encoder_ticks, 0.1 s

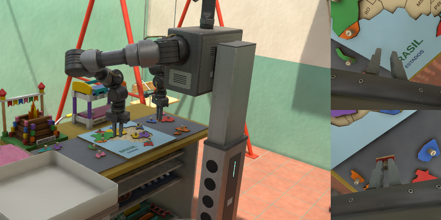R joints 78 17 -113 112 -70 -20 -67, 390 -129 83, 0 -1 -100, 94 -33 0, 11. L joints 78 35 -117 124 -63 -27 106, 359 229 83, 2 -4 -100, -93 -37 0, 21. Torso joints 814. Base. Camera -889 1477 798, 58 -75 -31, -78 -63 7
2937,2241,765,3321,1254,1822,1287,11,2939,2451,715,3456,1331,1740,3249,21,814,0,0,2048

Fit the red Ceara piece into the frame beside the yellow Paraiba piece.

2947,2174,777,3195,1271,1877,1130,0,2938,2550,709,3461,1349,1742,3144,21,814,0,0,2048
